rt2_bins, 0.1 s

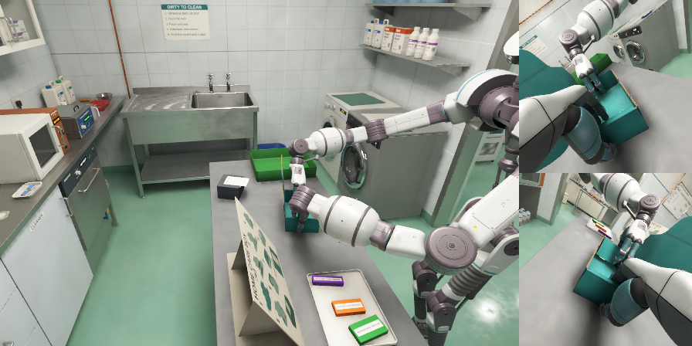R 738 -139 20, 3 12 -99, 5 99 12, 4, tips 22 49 151, 30 73 153, 6 75 154. L 739 60 41, 4 -11 -99, -8 99 -11, 52, tips 21 -22 153, 30 -95 154, 6 -95 155. Base. Camera 823 1062 843, 7 -87 -50, -100 -9 1

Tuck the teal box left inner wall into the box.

0 128 128 128 128 128 128 255 128 128 128 128 128 128 128 128 128 128 129 125 129 128 128 159 128 127 128 128 129 128 128 129 128 128 128 128
